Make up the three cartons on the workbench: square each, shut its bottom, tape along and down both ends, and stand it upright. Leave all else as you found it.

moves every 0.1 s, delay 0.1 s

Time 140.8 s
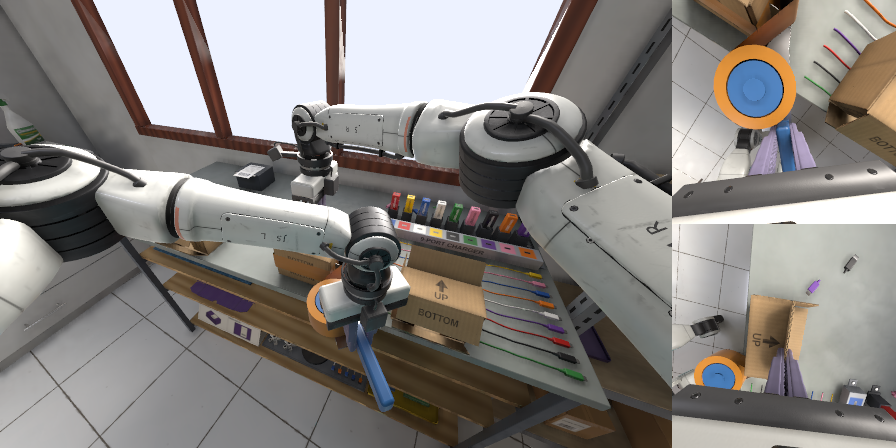C538 R489591356500600500537500593002e541519302 L509611299501600501596499528022e436526291 E493538

L483499501501507501500
L494499502
L504499499501497502500
L511498495501496501500
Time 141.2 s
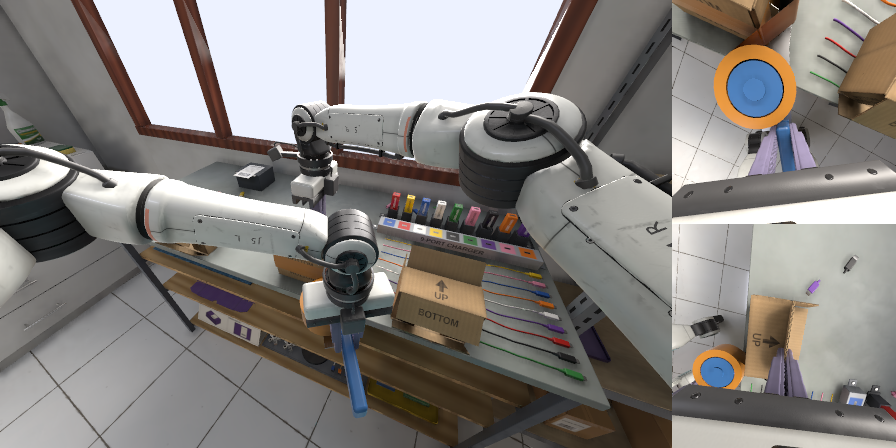C538 R489591356500600500537500593002e541519302 L504611298501600501599499517022e430526291 E493538

L515498492
L517499490501498500500
L517499478501490501500
L515498467501482501500
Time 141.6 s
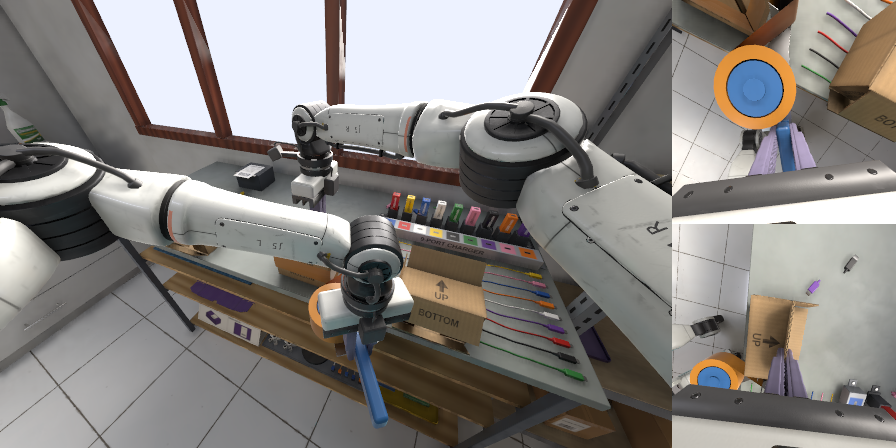C538 R489591356500600500537500593002e541519302 L510611294500600501597499523022e436526291 E493538

L504497470501483500500
L489495481500488500500
L468491497500496500500
L451488509500504501500
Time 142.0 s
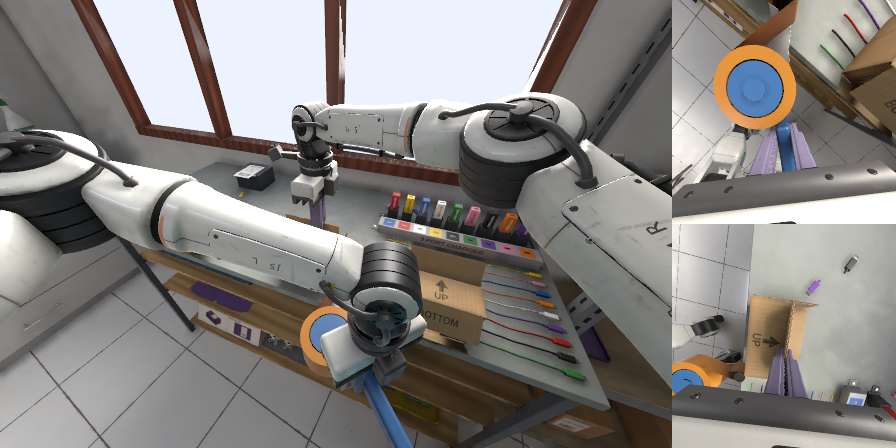C538 R489591356500600500537500593002e541519302 L509610283500600501590499544022e439523291 E493538

L443487514500507501500
L443486514500508501500
L445483514500509502500
L446481513501511502500e451491475
